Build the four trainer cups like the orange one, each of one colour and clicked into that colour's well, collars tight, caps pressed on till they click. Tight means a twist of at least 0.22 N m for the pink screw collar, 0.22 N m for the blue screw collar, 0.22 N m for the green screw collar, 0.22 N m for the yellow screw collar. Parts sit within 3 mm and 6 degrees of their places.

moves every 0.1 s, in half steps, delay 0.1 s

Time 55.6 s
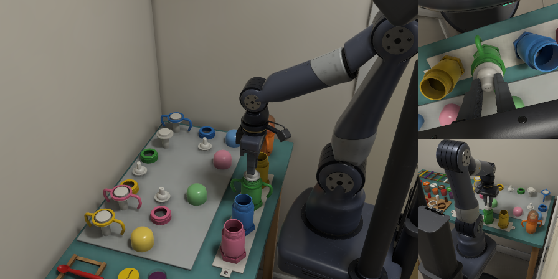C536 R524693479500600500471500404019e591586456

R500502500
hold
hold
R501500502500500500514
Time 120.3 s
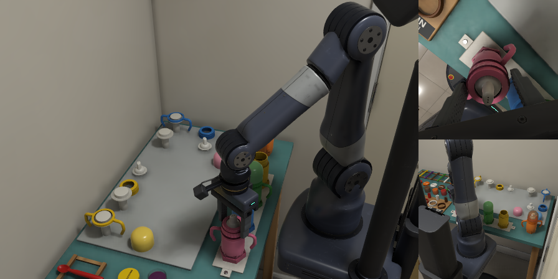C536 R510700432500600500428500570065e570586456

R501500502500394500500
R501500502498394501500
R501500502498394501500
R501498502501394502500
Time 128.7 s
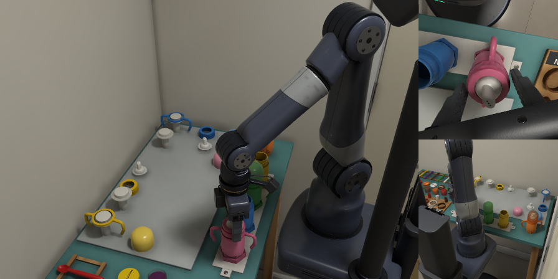C536 R510701432500600500525500403065e570586456

R501500502500402500500
R501500502500416500500
R501498502501434502500
R501500502501456502500
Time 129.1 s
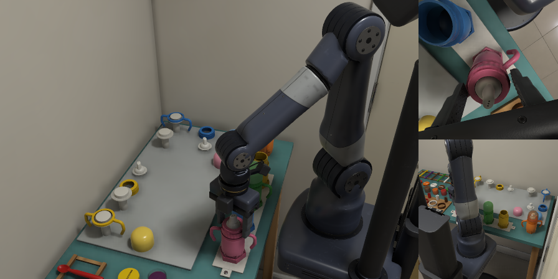C536 R510701432500600500585500448065e570586456

R501500502500472500500
R501500502500486500500
hold
hold
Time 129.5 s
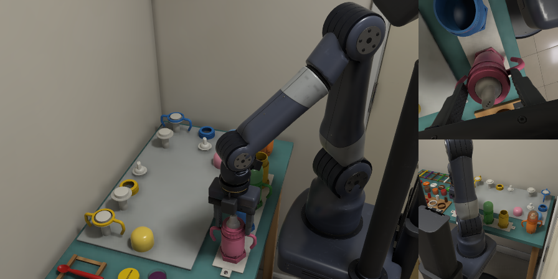C536 R510701432500600500593500464065e570586456

R500498500500500500488
hold
R501500502
hold
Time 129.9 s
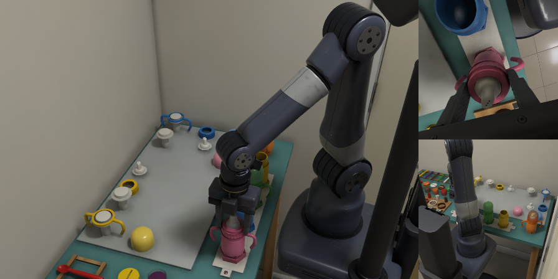C536 R510701432500600500593500465056e570586456

R501500502499504498500
R501500502499536498500
R501502502500576500500
R501502502498598501500
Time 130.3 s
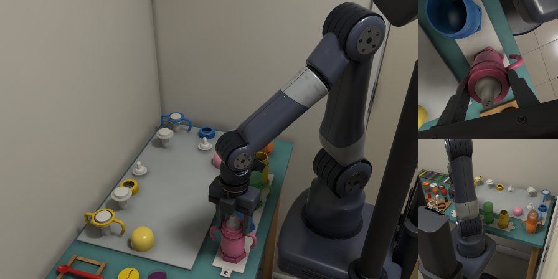C536 R510701432500600500585500447055e570586456

R501502502498604501500
R501504502500606500500
R501504502499604498500
R501504502499606498500
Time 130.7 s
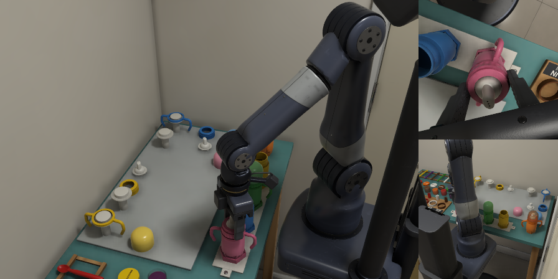C536 R510701432500600500524500403055e570586456

R501504502500606500500
R501502502500608500500
R501502502498604501500
R501502502498604501500
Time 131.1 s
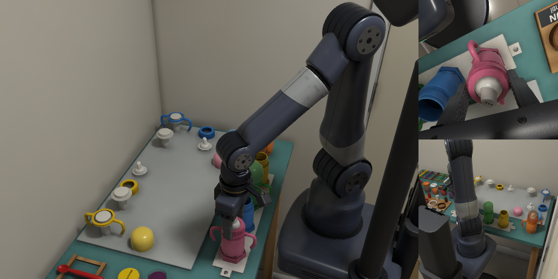C536 R510701432500600500447500415055e569586456

R501502502499604498500
R501502502499606498500
R501502502498604501500
R501502502500594500500
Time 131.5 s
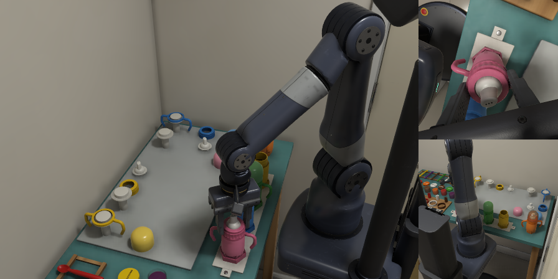C536 R510701432500600500401500487055e569586456

R501502502500582500500
R501502502500568500500
R501502502500556500500
R501502502500548500500
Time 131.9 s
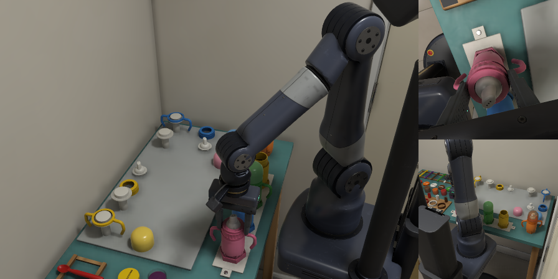C536 R510701432500600501406500533056e569586456

R501502502498542501500
R501500502498526501500
hold
hold
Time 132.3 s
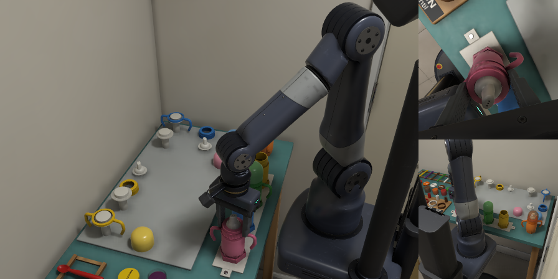C536 R510701432500600500415500553057e569586456

R501500502500504500511
hold
hold
hold
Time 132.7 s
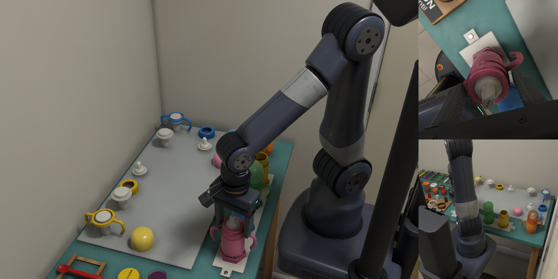C536 R510702432500600500416500554068e569586456

hold
hold
R498476505500496500500
R499452514500490500500
R499436539500480500500
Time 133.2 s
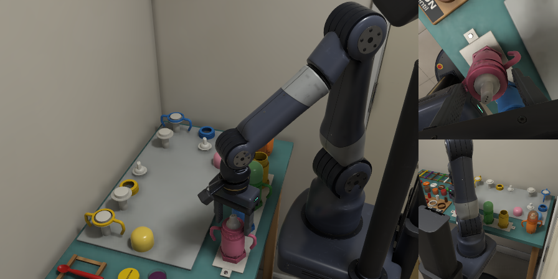C536 R510698433500600500415500553068e570586457

R498432567500472500500
R496444589500468500500
R496462600501466502500
R494478606503468501500
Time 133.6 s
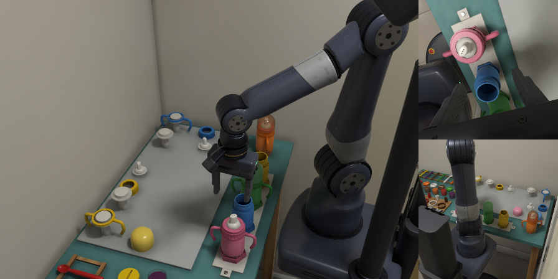C536 R509685448500600499406500534068e582585461

R494488610502468499500
R493496609502466499500
R493502611503466501500
R493508611503466501500
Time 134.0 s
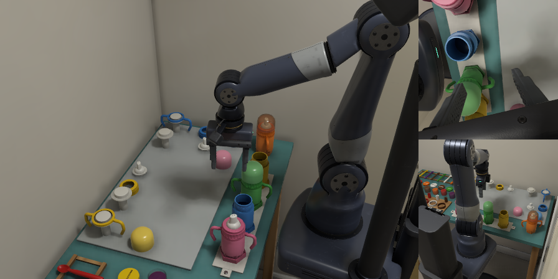C536 R508683472500600499400500510068e584585460

R493512611502466499500
R493516609502468499500
R493520609502468499500
R492528607503466501500
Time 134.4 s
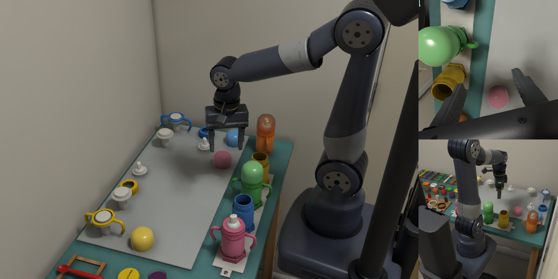C536 R507686496500600499401500485068e575585462

R493538604503466501500
R495554594502468499500
R494566585502468499500
R495570562503472501500
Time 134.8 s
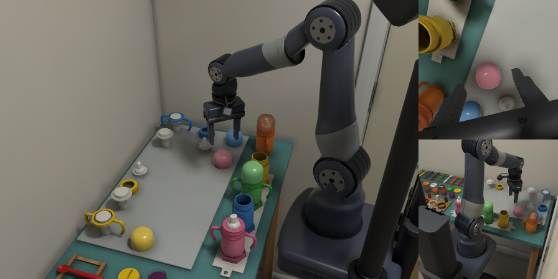C536 R506695517500600499408500461068e563588472

R497566536501476502500
R500552516500482500500
R501532506502490499500
R501516502
